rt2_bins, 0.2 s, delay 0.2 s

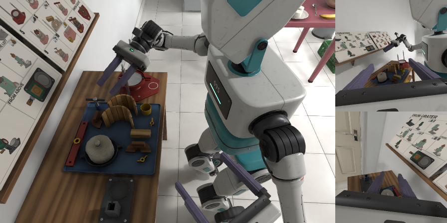R 508 -100 392, 74 56 -38, 65 -75 16, 50. L 290 280 416, 35 -93 -7, -94 -35 -3, 128. Base. Camera 410 475 918, -12 -62 -78, -98 22 -2

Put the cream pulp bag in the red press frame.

0 148 128 89 118 152 106 156 128 128 128 128 128 128 0 128 128 128
